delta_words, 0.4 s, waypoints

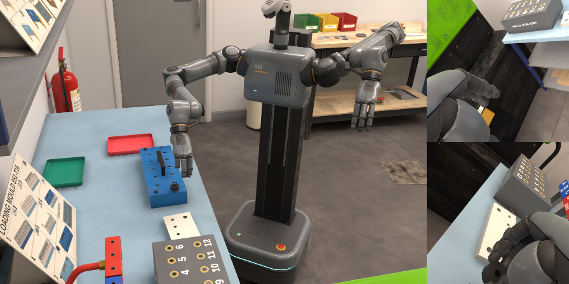R -90 790 1292, 0 100 -1, 15 -1 -99, 24, tips 17 25 124, 25 65 125, 6 66 124, -13 42 56. L 506 596 1322, 0 100 0, 36 0 93, 96, tips 17 13 122, 29 -106 123, 6 -107 125, -18 -107 121. Base. Camera 928, 0 46 89, 100 -1 0

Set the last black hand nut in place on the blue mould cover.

R right 1 down 1 near 2 tipaway 1 tipleft 1 close 14t501508498i500495499m500496498r500500501 L right 1 down 1 near 2 tipaway 0 B457501474
